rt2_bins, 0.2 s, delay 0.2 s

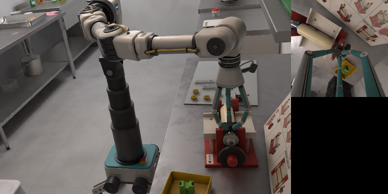R 588 -610 164, 0 0 -100, 8 -100 0, 21, tips 0 -25 199, 11 7 199, -11 7 199. Base. Camera 590 -1459 727, -26 85 -46, 97 22 -13

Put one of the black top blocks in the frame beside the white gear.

0 128 128 123 128 128 128 246 128 128 128 128 128 128 128 128 128 128 128 128
